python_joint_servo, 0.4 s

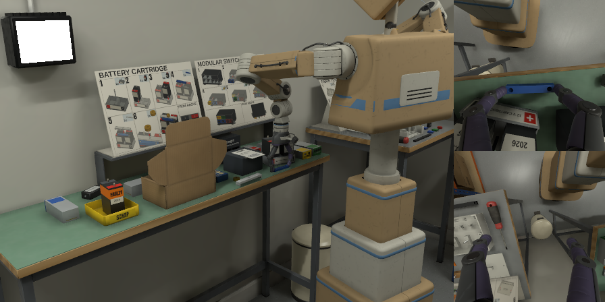R joints -44 136 26 117 -51 16 61, 341 -377 177, 0 0 -100, 0 100 0, 126, tips 0 -74 146, 0 74 147. L joints 86 26 -119 104 -61 -11 85, 332 211 15, 0 0 -100, -15 99 0, 79, tips 0 49 146, 0 -46 146. Torso joints 621. Base. Camera -1062 1305 602, 82 -50 -28, -52 -85 -2
right.servo_j([-0.769, 2.375, 0.459, 2.048, -0.898, 0.274, 1.063])
right.gripper.move(0.126)
right.move_thumb(0.000, -0.074, 0.146)
right.move_index(0.000, 0.074, 0.147)
left.servo_j([1.503, 0.445, -2.076, 1.823, -1.057, -0.194, 1.492])
left.gripper.move(0.079)
left.move_thumb(0.000, 0.049, 0.146)
left.move_index(0.000, -0.046, 0.146)
torso.move(0.621)
base.move(0.000, 0.000, 0.000)

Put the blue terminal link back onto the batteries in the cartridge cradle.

right.servo_j([-0.769, 2.375, 0.459, 2.050, -0.899, 0.273, 1.063])
left.servo_j([1.521, 0.450, -2.066, 1.843, -1.076, -0.183, 1.508])
left.gripper.move(0.064)
left.move_thumb(0.000, 0.038, 0.145)
left.move_index(0.000, -0.031, 0.145)
